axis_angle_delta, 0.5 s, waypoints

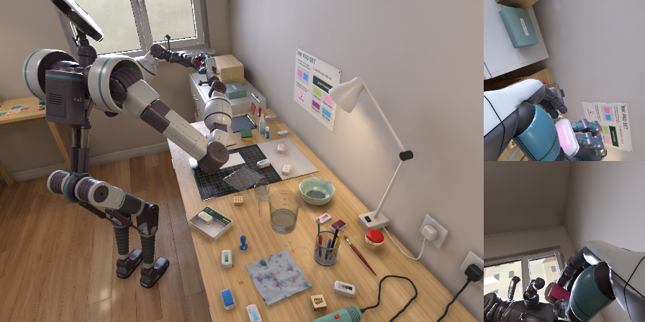R 662 -223 410, 42 91 -2, 56 -24 79, 23, tips 22 35 153, 33 78 154, 9 79 155. L 678 -198 406, -40 -91 4, -71 34 62, 88, tips 22 -4 153, 33 -112 155, 9 -113 154. Base. Camera -858 -1140 935, 75 33 -57, 38 -92 -5

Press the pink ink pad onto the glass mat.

right position: -0.1 0.0 0.0; rotation: -0.36 -0.90 -0.24 0.2; gripper: 0.8; thumb: 0.1 1.3 -0.3; index: 0.0 -0.5 -0.1; middle: -0.1 -1.0 -0.4
left position: -0.3 0.4 0.1; rotation: 0.88 -0.20 0.43 2.4; gripper: 7.8; thumb: 0.0 -0.5 0.0; index: 0.0 0.5 0.0; middle: 0.0 0.5 0.0
base: 0.0 0.0 0.0
